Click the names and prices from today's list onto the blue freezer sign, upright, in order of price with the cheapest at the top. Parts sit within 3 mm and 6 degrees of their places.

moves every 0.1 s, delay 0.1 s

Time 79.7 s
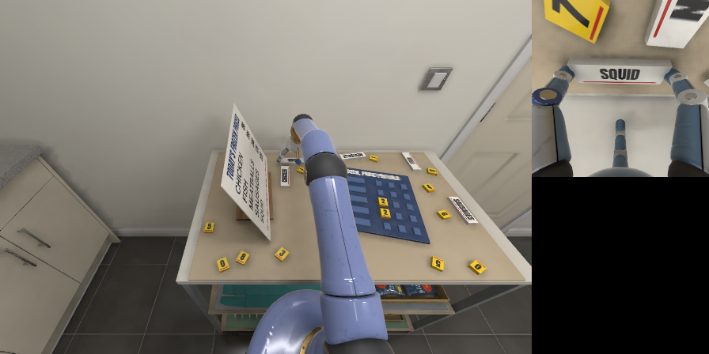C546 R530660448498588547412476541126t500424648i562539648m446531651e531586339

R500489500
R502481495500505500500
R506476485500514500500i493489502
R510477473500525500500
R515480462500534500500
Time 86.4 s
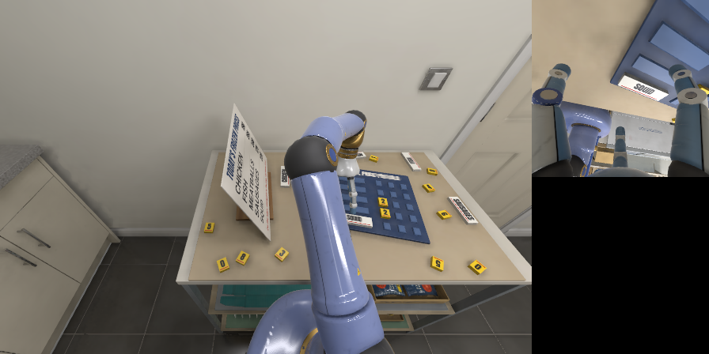C546 R559645371499594465598494480142t500418647i570541647m430540648e518566326

R463500549511458505500
R462503549510458503500e489512505
R462506549509459501500
R463510548507461499500
R465512547506464498500
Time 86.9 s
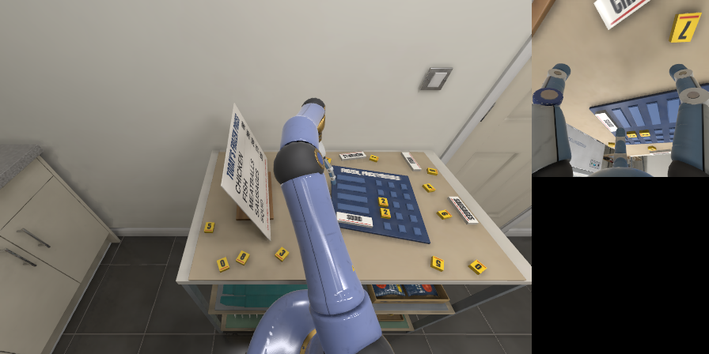C546 R540646398512598485586497551142t500417647i571541646m430541647e514570328

R471516540505470498500
R477519531504477498500
R486518519503486499500
R494513509502493500500
R499507503501497500500
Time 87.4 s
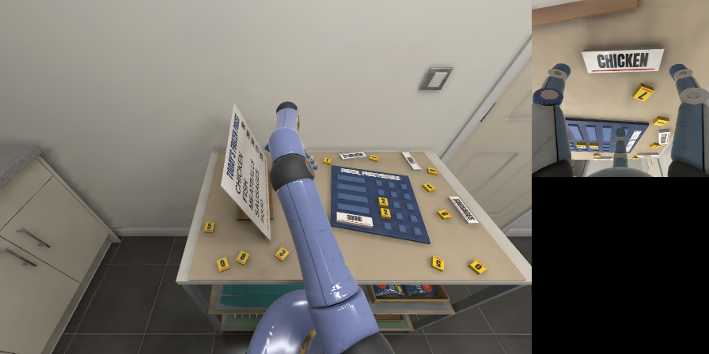C546 R528654414519598497557491582142t500417647i571541646m430541647e512583334

R500504501
hold
hold
hold
R501507501
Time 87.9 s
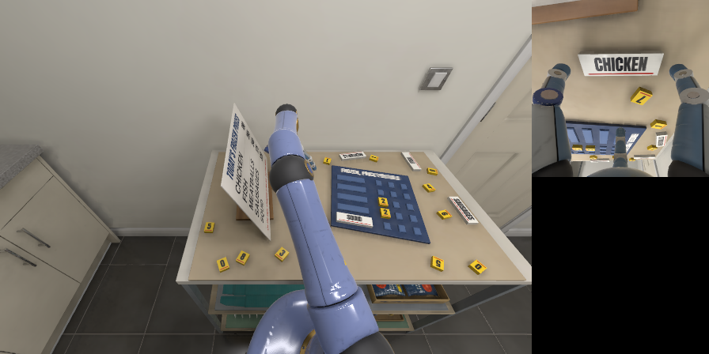C546 R528656414519598498556491583142t500417647i571541646m430541647e512584335

R501514501500499500500
R501515501
R500511500t500503500i498499500m502498500
R500507500t500504501i496497502m504498502
R500505500t500507502i491495503m508495503
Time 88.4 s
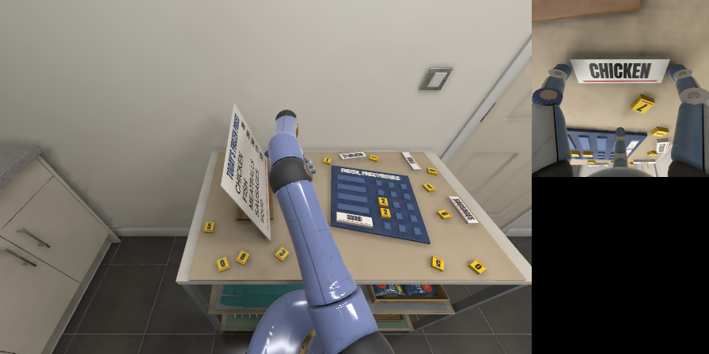C546 R528661415519598498555491583142t500419647i569540647m431540647e512586335

Rt500501500i499499500m501500500
Rt500503501i496498501m504498501
Rt500506502i492494503m507496502
Rt500509502i489493503m510494502
Rt500508502m508495502
Rt500509502i491491502m506496501
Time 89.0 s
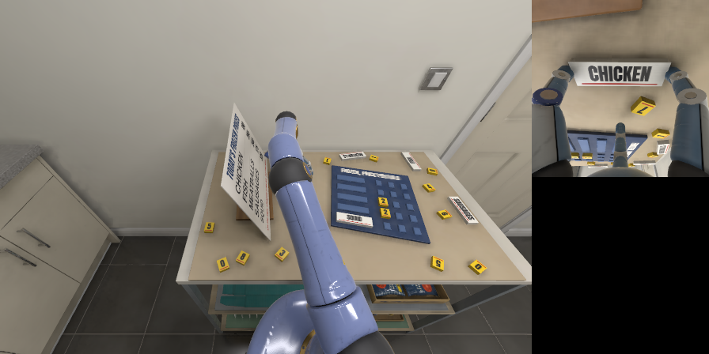C546 R528662415519598498555491583131t500423648i564539649m441535650e512587336

hold
Ri493489502
hold
R500499500
R500493500i494488502
R502484499500502500500
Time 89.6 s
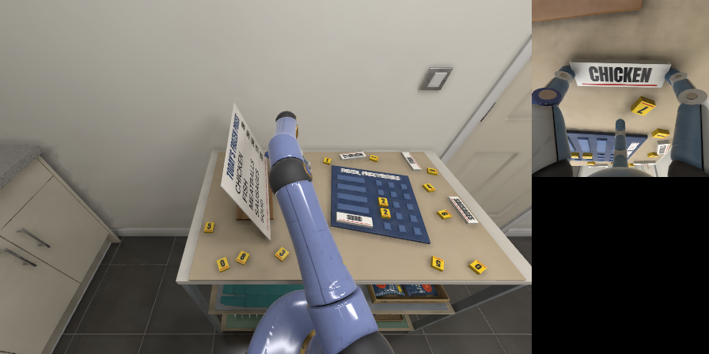C546 R528662415519598498555491583126t500424648i562539648m446531651e512587336

R509476496500509500500
R519472491500518500500
R533475484500530500500
R545479478500539500500
R550485476500544500500
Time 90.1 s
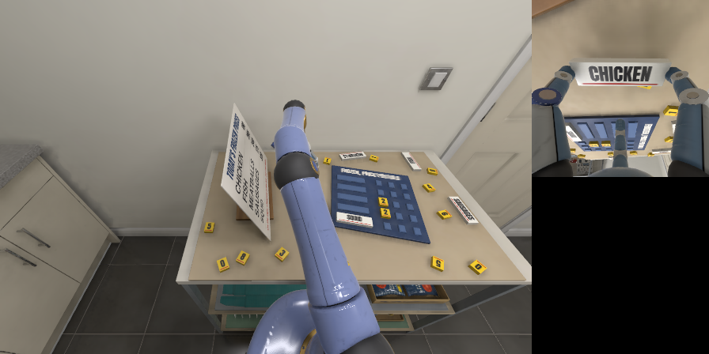C546 R536651411518598494575491566126t500424648i564538648m446531651e515581334

R550490476500546500500e517492501
R549495476500546500500e518495502
R549499476499545500500e521498503
R552502475499545500500t499508501i491488502e524499503
R551506475499543500500e524501503
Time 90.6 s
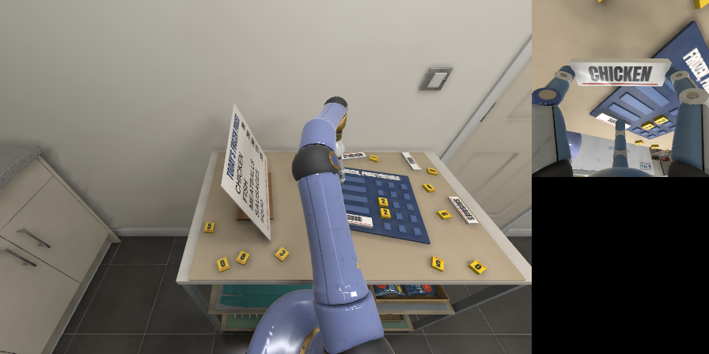C546 R562646398507598483599491490126t500424648i564538648m446531651e525576334

R545512478500536500500
R536516482500528500500
R522515489500518500500
R510511495500509500500t499510503i493488503
R502506498
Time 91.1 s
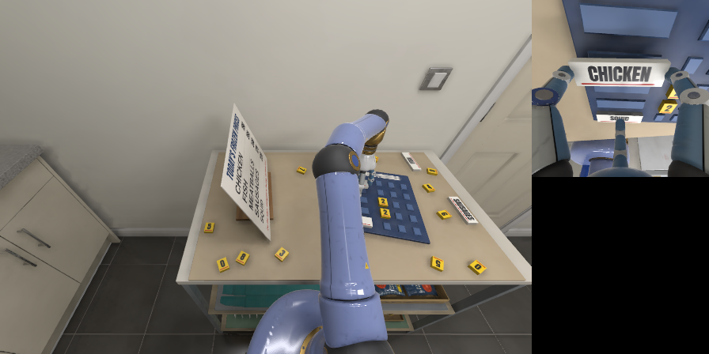C546 R582653387496598481576491435126t500423647i563538648m446531651e535578336

R500503499500501499500
R500501500
Rt499508502i490488503
hold
hold
R500503501499500501500
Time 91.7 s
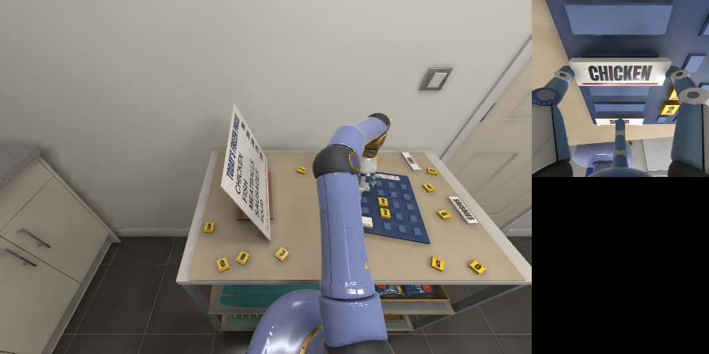C546 R583655387496598481574490433127t500424648i565538648m446531651e535578336

R499506502498501502500
R500507502498501501500
R500506501
R500506500
R500506500
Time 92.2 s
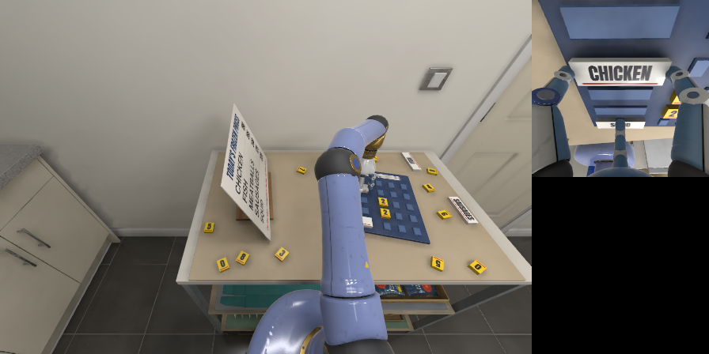C546 R583658388494598479573490433127t500424648i565537648m446531651e537581337

R500504500
R499503500
R499503500
R500504500
hold
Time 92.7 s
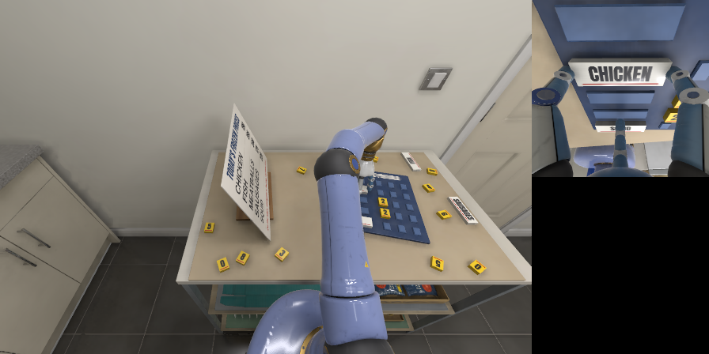C546 R583659388494598479573490432127t500424648i565538648m446531651e537582338

hold
R500501500
R500500500t499506501i492492502
Rt500502501i498497501
Rt500499500i501500500m499500500
R500500500t500499500i501500500m499501500
Rt500498500i502500500m498501500
Rt500498500i502501501m497502501
Rt500495499i503501500m494503500
Rm491506498
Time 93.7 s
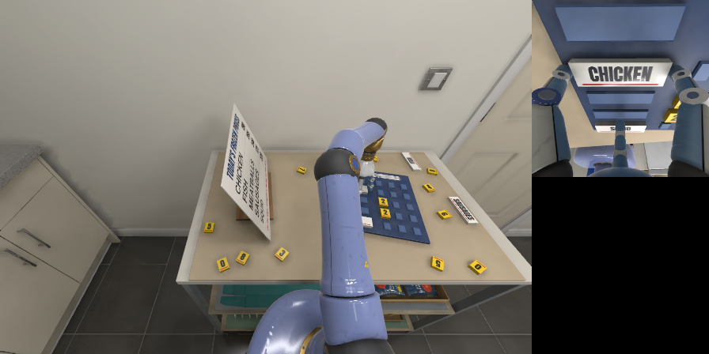C546 R583659388494598479573490433134t500420647i569540647m443533651e537582337

Rt500498500m490506497
Ri501501499m491505496
R500498500t500501500i501501499m493504497
R500492500
R500484500t500504500i498499500m500500499
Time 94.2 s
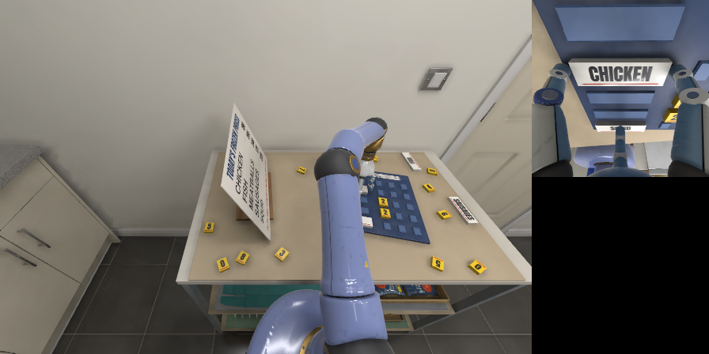C546 R583659388494598479573490433142t500418647i570541647m431540647e537582337

R499472499501496501500t500509500i493496500m506497499
R498463498502492502500t500512500i490494500m509495499
R494451496503488502500t500511500i490494500m509495500
R489443495503485502500t500508500i491494500m510494500
R484441492503483503500t500506500i490494500m510494500e491471481
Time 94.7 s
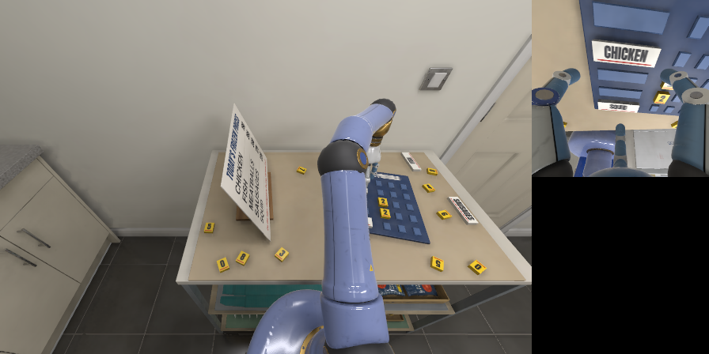C546 R581640387495598482582494443121t500431647i559534647m440535647e536573333

R480443491504482503500t500505500i490494500m510494500e488472479
R475445489504480503500t500505500i490494500m510494500
R470447487504479502500t500507500i490494500m510494500
R466450486504479502500t500508500i490494500m510494500
R462452485504478502500t500509500i490494500m510494500
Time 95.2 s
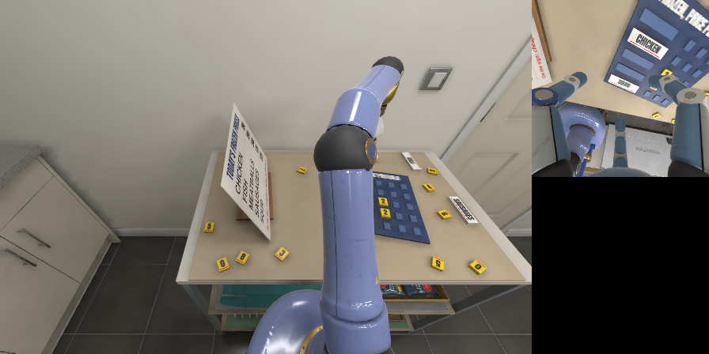C546 R568610382496599489597501475092t500441647i544525647m456526647e530557320

R459456483505476502500t500509500i490494500m510494500
R456459482505476502500t500508500i489494500m510494500
R454462482505475502500t500509500i491495500m510494500
R452465482504475501500t500512500i495497500m505497500
R450468481505474500500t500512500i497498500m504498500
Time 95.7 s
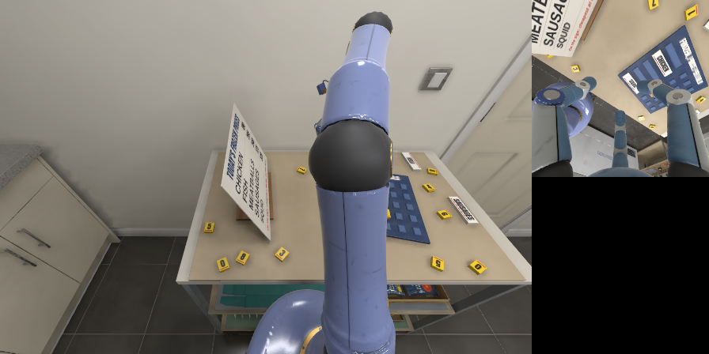C546 R545588373496600497598504520060t500455647i530517647m470517647e523542301

R448470481505474500500m501500500
R447473481505474500500t500503499i494497498m506497498
R446476481505473499500t500503500i499500500m501500500
R444479480505472498500t500503499i498499499m502499499
R443481481505473498500t500506499i495497499m505497499
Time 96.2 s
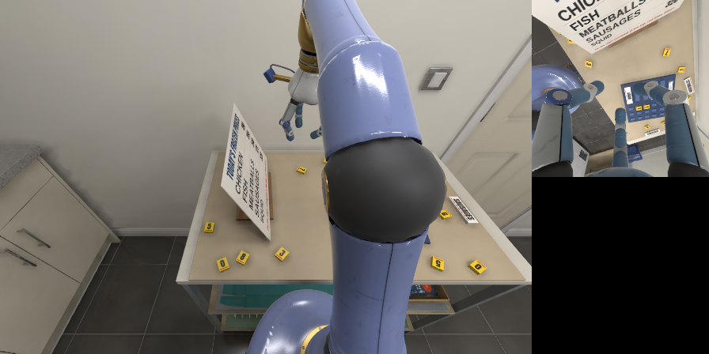C546 R517574364498600506577498564047t500466647i526515646m474515646e523535283

R442485482505473498500t500501500i501500500m499500500
R443488482505473497500t500501501i503501501
R442490481505473497500m496502501
R441494482505473496500
R441502485505473496500i501501500e480503496
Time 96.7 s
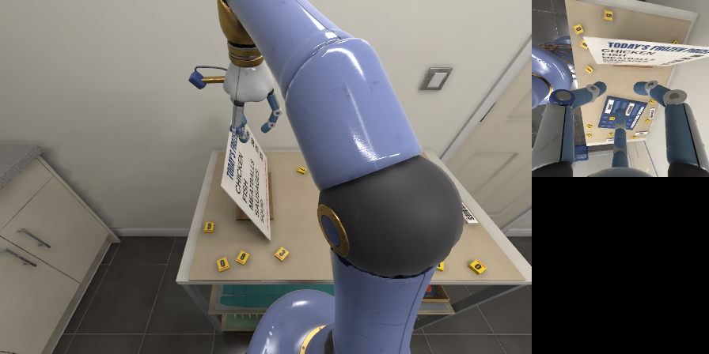C546 R486567354499599515536487592046t500469647i527515647m473515646e521534276

R444512489505474495500e479504497
R452528495505474495500
R462542501505475495500
R471551504505475494500
R476556505505476494500
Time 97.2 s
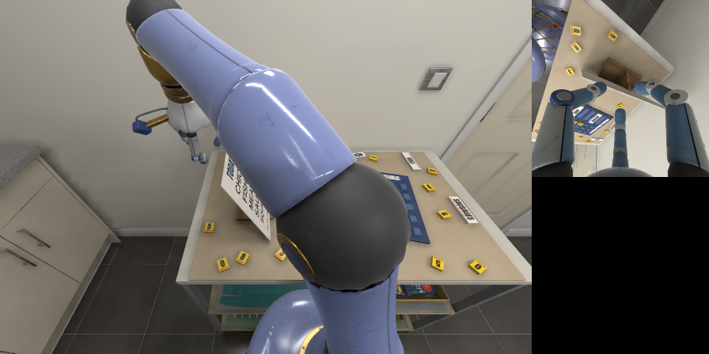C546 R461580351500597523488477597047t500469647i528516647m473516646e512536275

R481558505504477494500
R485560505504477493500
R488561505505478493500
R491562504505479494500
R493562504504481494500e483507503
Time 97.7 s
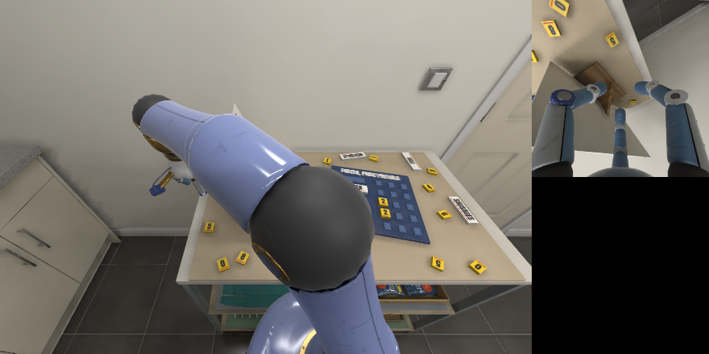C546 R452612354501595531447474581047t500469647i528516647m473516646e507537275

R495562504504481493500
R496562503504482493500
R498561502503484494500
R499555502503487495500
R500546501502490496500
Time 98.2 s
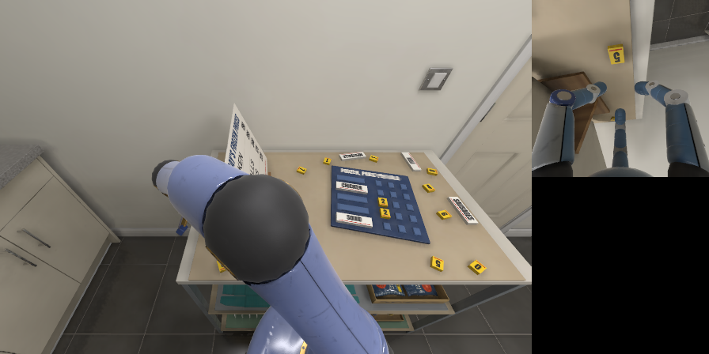C546 R450644355502593537421479558047t500469647i528516647m473516646e496543278

R501530501501493498500
R502518501501496499500
R502508500
R501504500
hold
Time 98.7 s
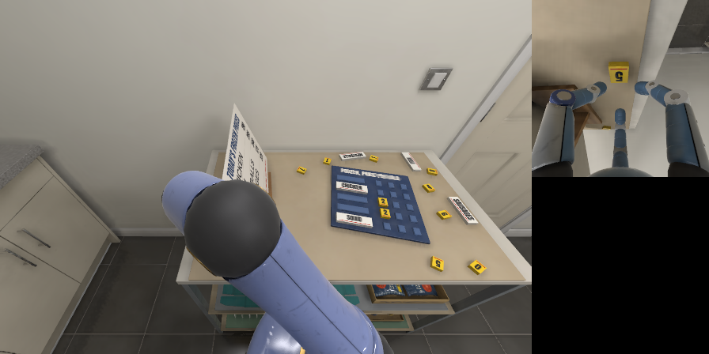C546 R450656355502592539415481550047t500469647i528516647m473516646e490548281

hold
hold
R501507498
R502514497500499500500
R501515498
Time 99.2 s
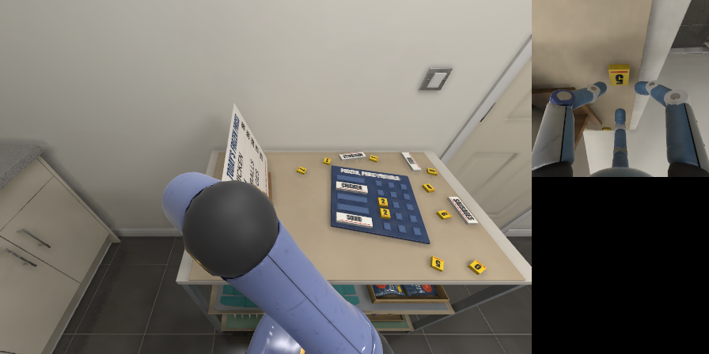C546 R450658355502592539415481550047t500469647i528516647m473516646e489548281

R501511499t500502499i498499500m502499500
R501508500t500504499i497498499m503498499
R500505500t500507498i492496498m507496498
Rt500501500i499500500m501500500
Rt500503499i496498499m504498499
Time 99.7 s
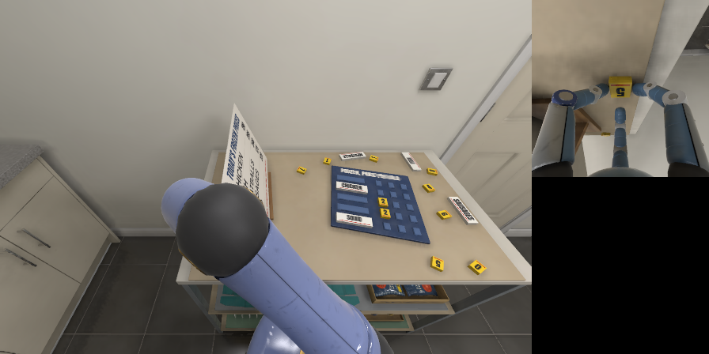C546 R450663354501592539415481549037t500474646i523513645m477513645e487550282

Rt500500501i500500501m500500501
Rt500507501i495497501m505497501
Rt500502501i500499501m500500501
Rt500502499i496497499m504498499
Rt500504497i492494496m507496497
Rt500506497i490493495m508495496
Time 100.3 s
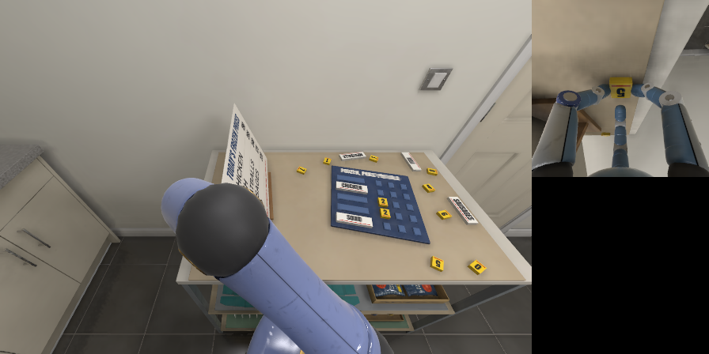C546 R450663354501592539415481549032t500476647i521513647m480512646e487550282

Rt500507497i492494496
Rt500509497i492492496m505497498
Ri494491497
hold
hold
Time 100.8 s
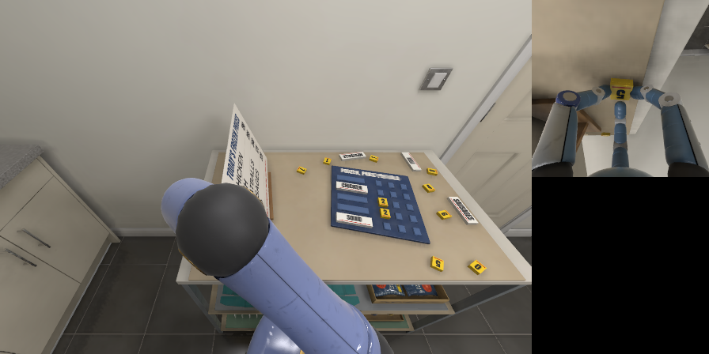C546 R450663354501592539415481549023t500477646i518514646m489506642e487550282

R500492500
R500483500i493489496
R501472500
R501463499
R502451499500501500500
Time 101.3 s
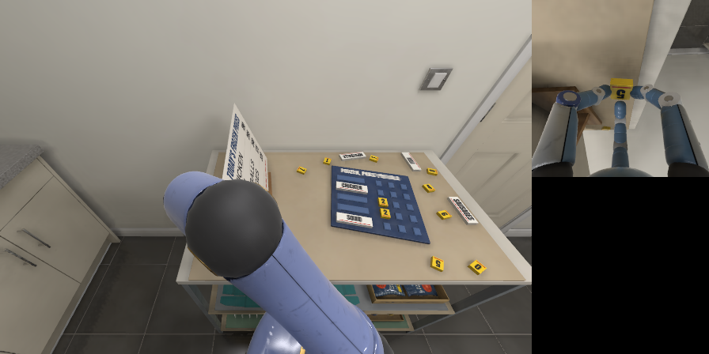C546 R450654354501592539415480549023t500477646i519514646m489506642e490548281

R503443498
R504438498500501499500i494488496
R506438498
R507438497499502499500
R508439497
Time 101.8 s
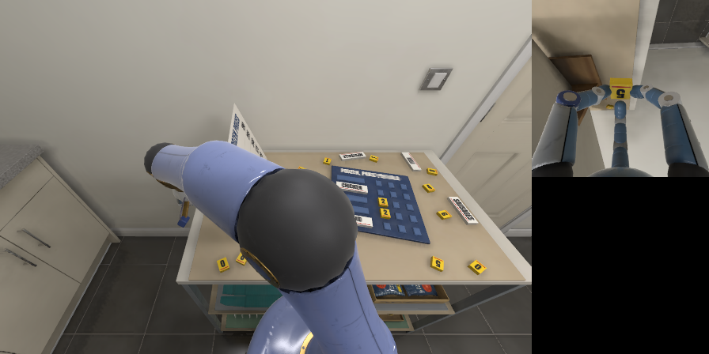C546 R452624353502592539415481550023t500477646i519513646m489506642e504539275

R510439497500502500500
R512440496
R515441495
R517441495500501499500
R521443496500502499500
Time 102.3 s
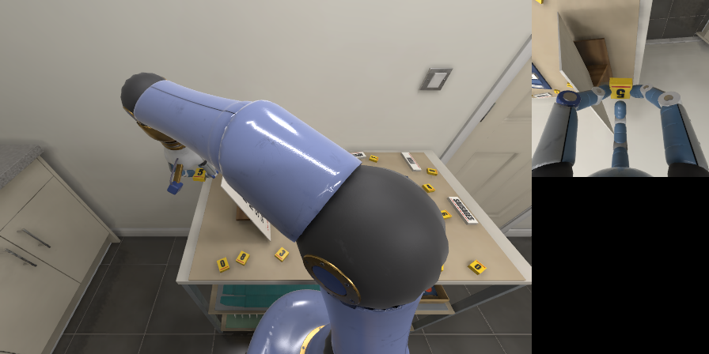C546 R458592351502592539416480551023t500477646i520513646m489506642e516534271

R525445496
R534451498500502500500
R542460501500502500500
R551477507500502499500
R557492513500502499500
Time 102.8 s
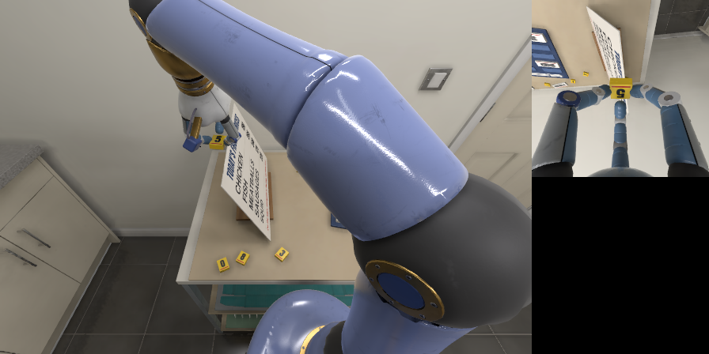C546 R475567350502592539418480553023t500477646i520513646m489506642e525532269

R560501516
R561504516500502499500
R560506516e522500494
R559507517500502499500e520501495
R559509517
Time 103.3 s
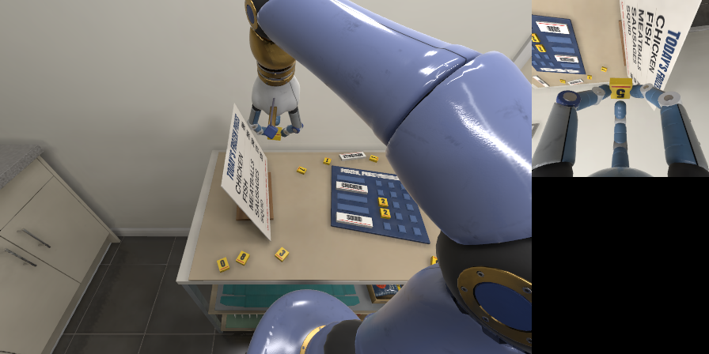C546 R506568358504592538419480555023t500477646i520513646m489506642e538531264

R559510517500502500500
R558511517
R558512517500502499500
R557513517
R557514518
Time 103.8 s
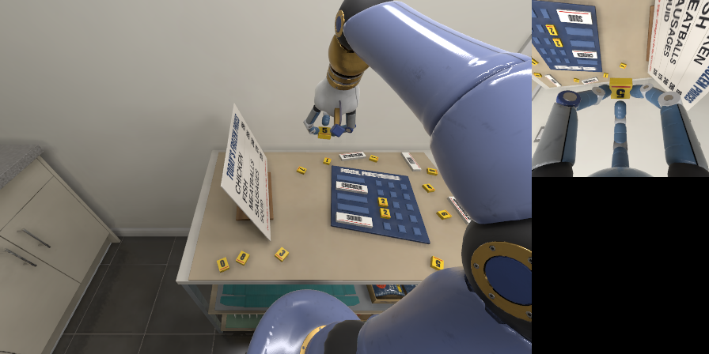C546 R537574367505592538421480558023t500477646i520513646m489506642e543531263

R557516518501501499500
R556517518501502499500
R555519518
R555520519i494488495
R555522519501501499500
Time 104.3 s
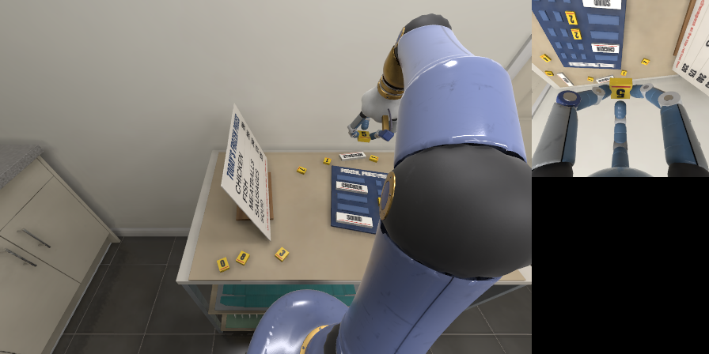C546 R567584376505592538422480559023t500477646i520513646m489506642e533532275

R554524519501502499500
R554526519e508519548
R552528519
R551530518500501500500
R550532517501502500500
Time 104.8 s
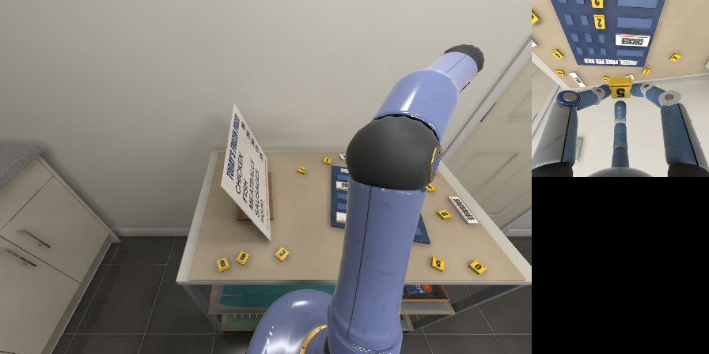C546 R596597385506592538423480561024t500477646i521512646m490506642e535541300

R549535517
R547538518
R545541517501501500500t500507497i491490495
R542544516e531533526
R538547514501501499500
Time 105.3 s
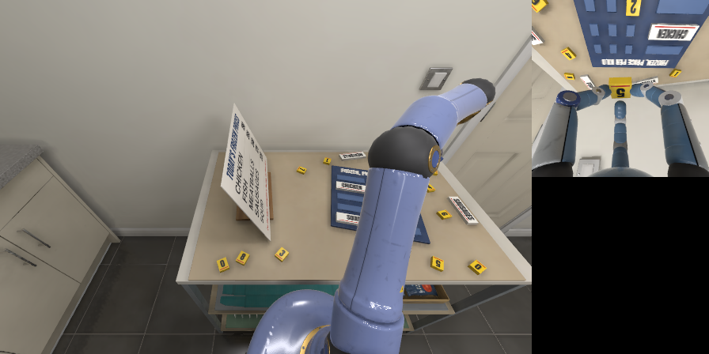C546 R621616393507592538425480563024t500477646i521512646m490506642e552555317

R534551513
R529554512501501500500
R523556510
R514552507501501500500
R507544504
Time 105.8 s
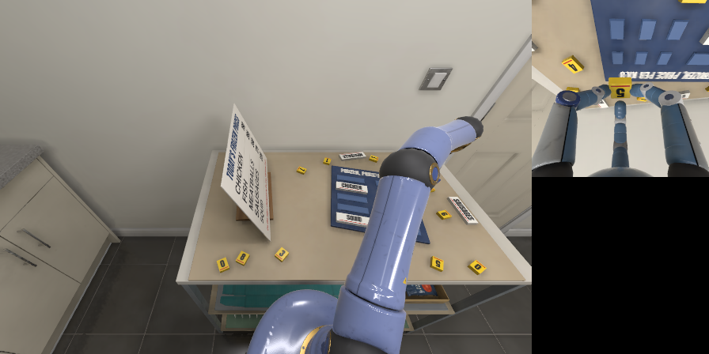C546 R637643399508592537425480564024t500476646i521512646m490506642e567573326

R502530503501501500500
R501519501e500509505
R500509500
hold
R499501501
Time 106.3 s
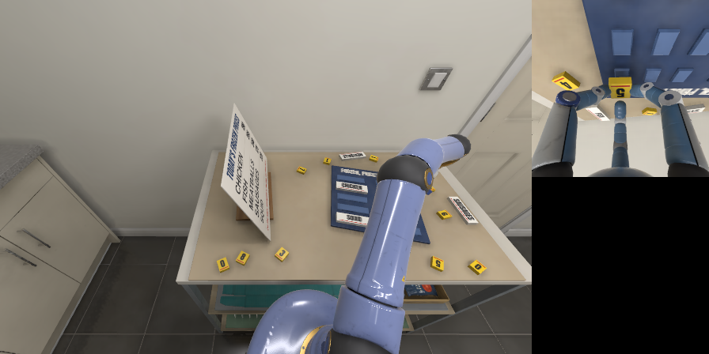C546 R639655399508592538426480564024t500476646i521512646m490506642e569579329

hold
hold
hold
R499504499500501501500
R498508499500502501500
R499509500
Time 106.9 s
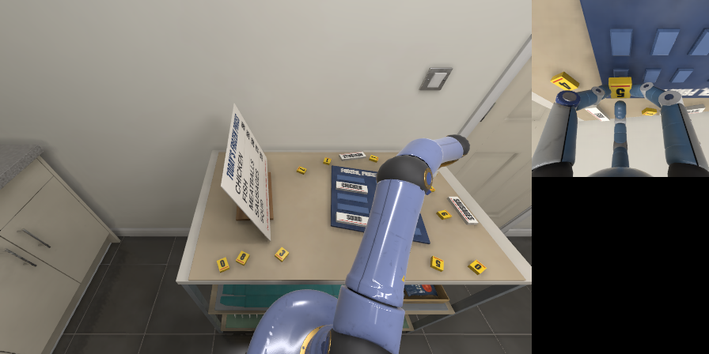C546 R638656400508592538427479565024t500476646i521512646m490506642e569580329

R499508500
R500506500
R500505500
R500504500
R500504500
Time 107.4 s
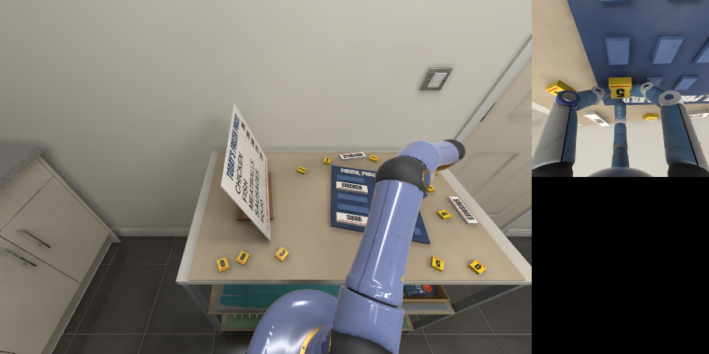C546 R638660399508592538427479566024t500476646i521511646m490506642e569581330

R500504500
R500504500
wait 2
R499502501
R499501501500500501500t500505499i493493497
Rt500502499i498498499
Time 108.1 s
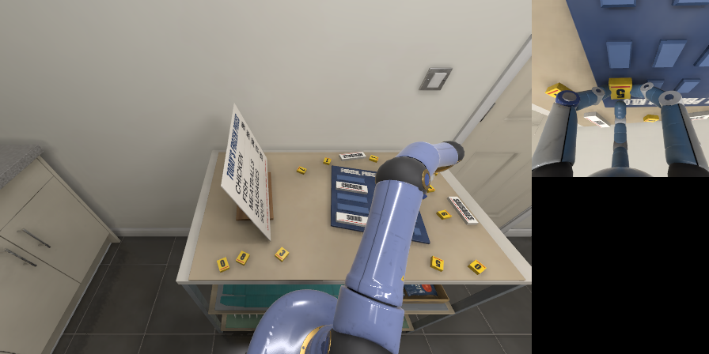C546 R638661399508592538427479566024t500477646i521512646m490506642e569581330

R500501501t500500499i501500500
Rt500499500i501501500m499501500
Rt500498500i501501500m498501500
Ri502501500m497502500
Rt500498500
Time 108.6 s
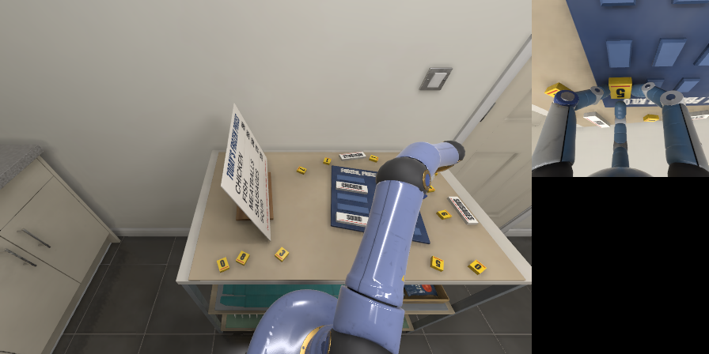C546 R638661399508592538427479566027t500475645i522513646m489506642e569581330

Ri501500500
R499499500t500498501i500499500
R499493500i499499500
R498485501t500496502i499499501m495503505
R492478505501501500500t500498501i494497501m499500505
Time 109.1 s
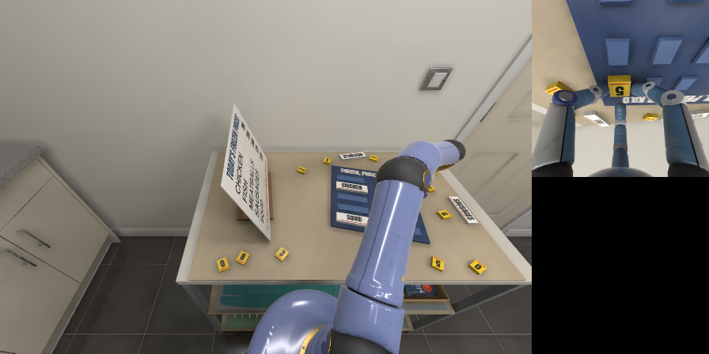C546 R638659399507592538428479566031t500473646i523513646m486508642e569581330

R482477510i490495500m504498503
R467482519501502499500i489494500m503498501
R455488526502502499500i495497500m505497500e465491508
R450494530502502499500i495497500
R448499531502502499500t500505499i497498498m504498498
